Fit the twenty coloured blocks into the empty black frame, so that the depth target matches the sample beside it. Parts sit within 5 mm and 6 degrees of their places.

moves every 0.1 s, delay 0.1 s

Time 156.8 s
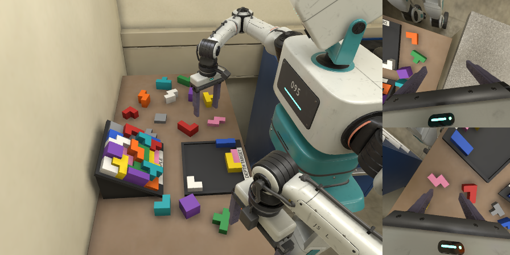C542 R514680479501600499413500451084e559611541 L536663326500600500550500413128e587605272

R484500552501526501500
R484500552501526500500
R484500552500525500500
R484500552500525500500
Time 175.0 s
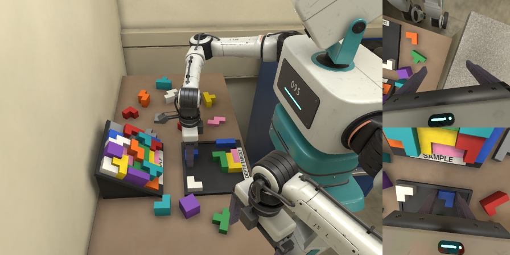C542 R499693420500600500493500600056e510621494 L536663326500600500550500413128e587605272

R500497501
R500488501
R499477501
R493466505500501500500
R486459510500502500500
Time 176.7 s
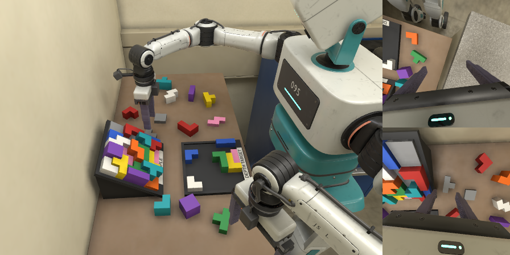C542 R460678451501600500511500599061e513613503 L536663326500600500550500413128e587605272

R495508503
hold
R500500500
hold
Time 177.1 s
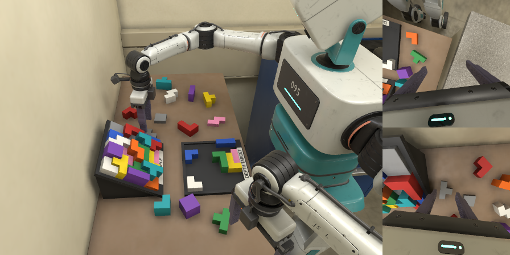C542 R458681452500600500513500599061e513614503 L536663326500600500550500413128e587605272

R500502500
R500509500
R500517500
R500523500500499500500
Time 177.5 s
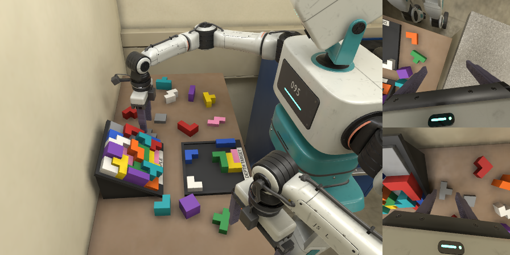C542 R458684452500600500513500599061e513616503 L536663326500600500550500413128e587605272

R500525500
R499520500
R500513500e500503499
Re500499500
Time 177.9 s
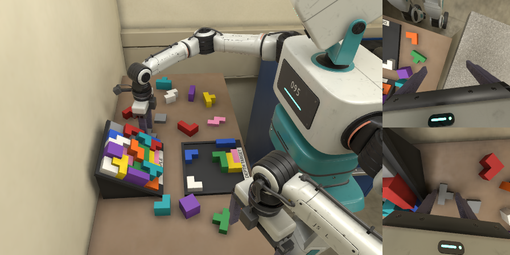C542 R457693452500600500512500599061e513619502 L536663326500600500550500413128e587605272

R500501500
hold
R500500500500500500478
R500500500
hold
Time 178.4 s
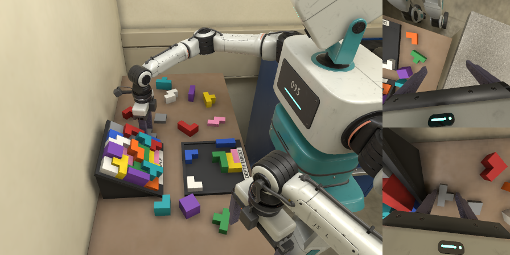C542 R458694452500600500512500599047e513619502 L536663326500600500550500413128e587605272

hold
hold
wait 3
R501488500
R503476499
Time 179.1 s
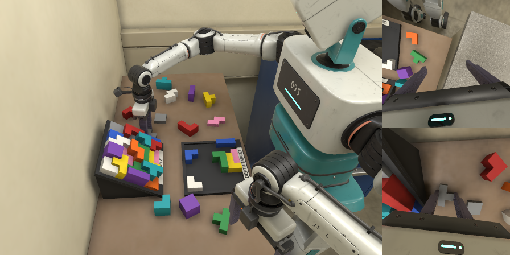C542 R458690452500600500512500599047e514619502 L536663326500600500550500413128e587605272

R512466495500499500500
R522463490500498499500
R533472485500497499500
R542484481500496499500e504492508
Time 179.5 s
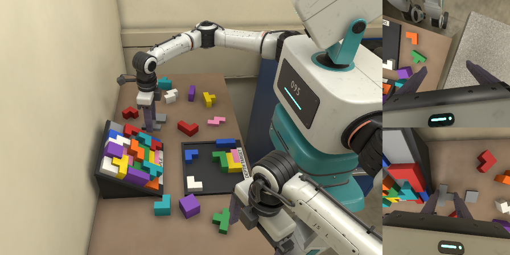C542 R467678448499600500509500600047e515614506 L536663326500600500550500413128e587605272

R546493480500496499500e505495509
R547498480500496499500
R546500480500495499500
R546501479500495499500
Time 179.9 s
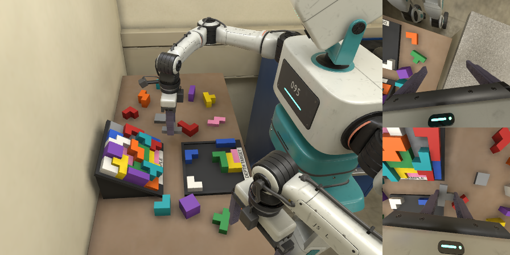C542 R487676439499600500502500600047e516613509 L536663326500600500550500413128e587605272

R547501479500496499500
R546501480500496499500
R541503481500496499500
R535505484500497499500e493501488
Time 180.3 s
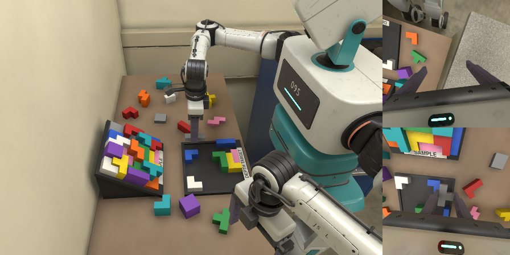C542 R507677431499600500496500600047e514614505 L536663326500600500550500413128e587605272

R525506489500497499500
R515507493
R507506497
R502504499
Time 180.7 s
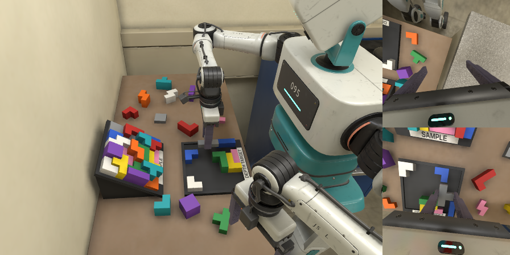C542 R515679427500600501493499600047e513615502 L536663326500600500550500413128e587606272

hold
hold
hold
R499506501
R499512501
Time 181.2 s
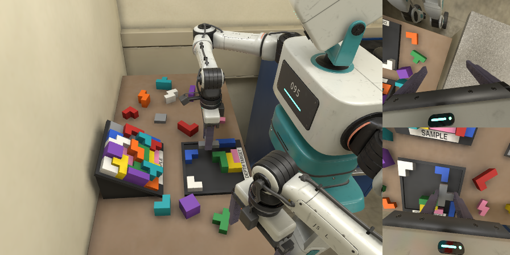C542 R515680427500600500493500600047e513616502 L536663326500600500550500413128e587606272

R500512500
R500510500
R500511500
R500514500
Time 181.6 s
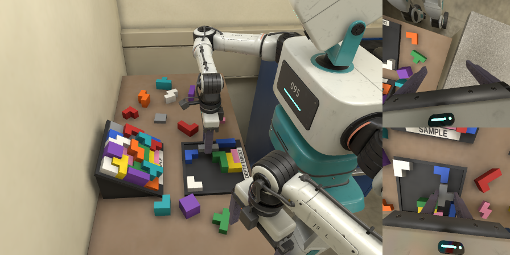C542 R515685427500600500493500600047e513619502 L536663326500600500550500413128e587606272

R500515500
R500514500
R500510500
R500506500
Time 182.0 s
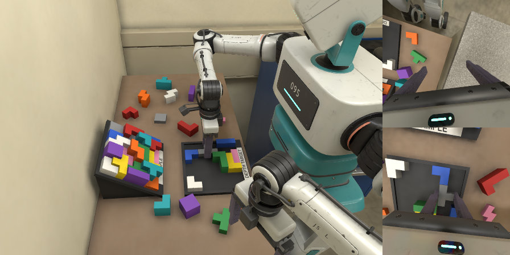C542 R515692427500600501493499600047e514622502 L536663326500600500550500413128e587606272

hold
hold
R500500500500500500514
R500500500500500500509
hold
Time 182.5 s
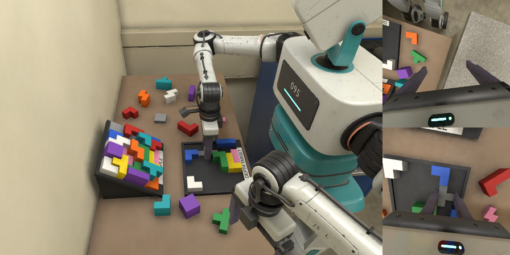C542 R515692427500600500493500600047e514622502 L536663326500600500550500413128e587606272

hold
R500498500
R499489501
R496478503500503500500
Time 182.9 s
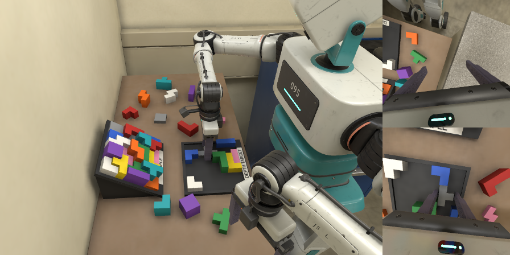C542 R515690427500600500493500600056e514621502 L536663326500600500550500413128e587606272

R488473509500511500500
R479474515500519500500
R470484522500526499500
R463494526500532499503e511493518
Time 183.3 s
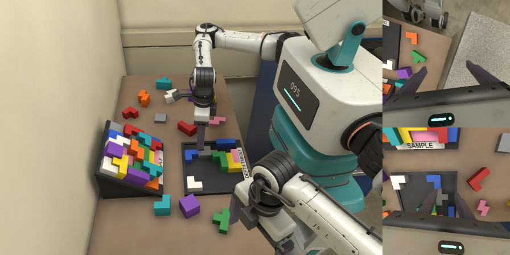C542 R506680434500600500520500598056e516616508 L536663326500600500550500413128e587606272

R460499528501534500500e510494516
R461500528501534500505
R461501527500534500500
R460500528500534501500
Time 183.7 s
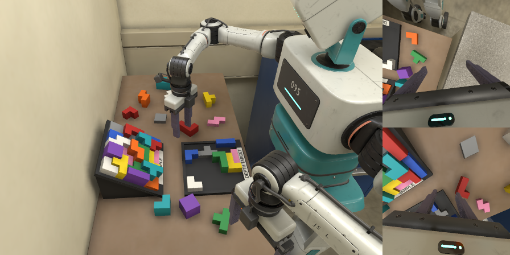C542 R488680446501600500567499574061e520614514 L536663326500600500550500413128e587605272

R460500528500534501500
R460500528501534501500
R461500528501534501500
R461500527500533501503
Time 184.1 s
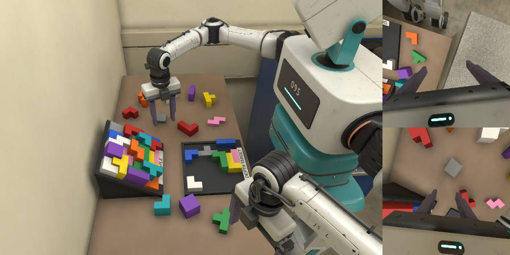C542 R470680459501600500596499529061e520615514 L536663326500600500550500413128e587605272

R460500527500533501500e494495493
R460500528501534501500e492497489
R460499528501534501500e489498485
R461500527500533501500
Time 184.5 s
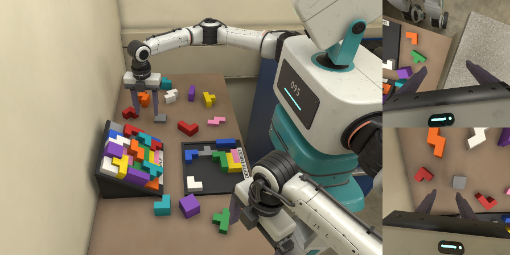C542 R452680471501600500597499477064e517614509 L536663326500600500550500413128e587605272

R464500524501530501500
R469501520501525501500
R478502515501518501500
R487503509501511501500
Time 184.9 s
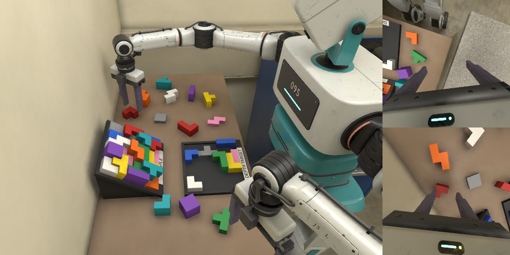C542 R439680480501600499581499441064e511613499 L536663326500600500550500413128e587605272

R494502504
R498501500500501501500
hold
R500500500
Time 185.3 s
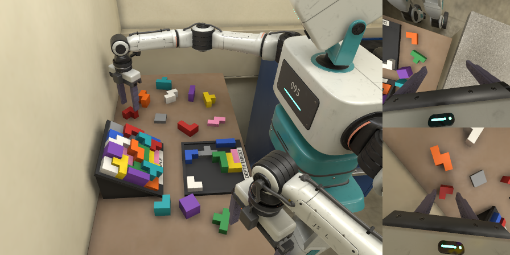C542 R438681481500600500578500438064e511614498 L536663326500600500550500413128e587605272

R500501500
R500506500
R500512500
R500517500
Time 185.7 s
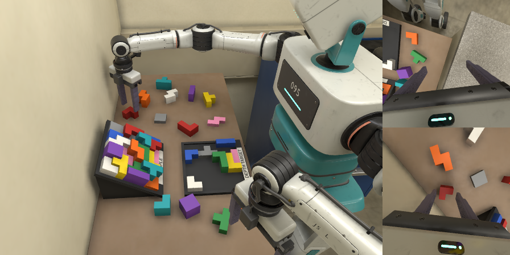C542 R438684481500600500578500438064e511615498 L536663326500600500550500413128e587605272

R500517500
R500513500
R500509500
hold
